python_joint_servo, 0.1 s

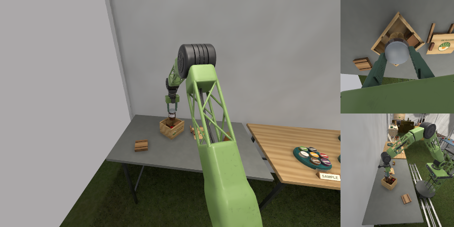R joints -15 43 81 0 55 -2, 941 232 216, 0 0 -100, 30 -96 0, 57. Torso joints 683. Base. Camera 29 200 775, 84 5 -54, 5 -100 0
arm.servo_j([-0.259, 0.758, 1.421, -0.004, 0.968, -0.039])
arm.gripper.move(0.057)
torso.move(0.683)
base.move(0.000, 0.000, 0.000)

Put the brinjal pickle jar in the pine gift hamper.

arm.servo_j([-0.254, 0.797, 1.386, -0.003, 0.965, -0.044])
arm.gripper.move(0.049)
